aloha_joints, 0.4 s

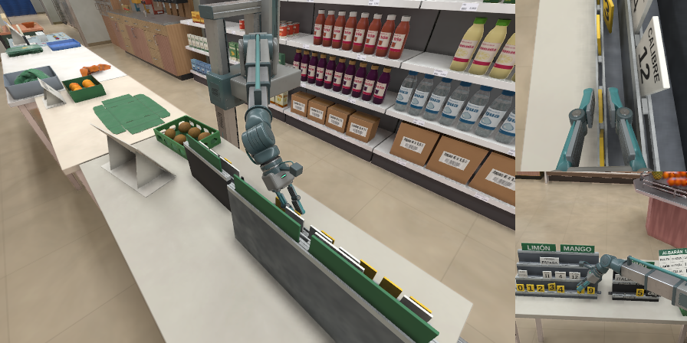R joints 42 84 122 123 32 -56 127, 721 -470 76, 65 0 -76, -1 -100 0, 17. Torso joints 649. Camera 993 -832 594, -59 50 -64, 67 75 -3
[0.732, 1.470, 0.122, 0.123, 0.551, -0.974, 2.217, 0.18, 0.649]

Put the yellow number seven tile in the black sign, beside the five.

[0.731, 1.459, 0.123, 0.124, 0.553, -0.964, 2.211, 0.18, 0.649]
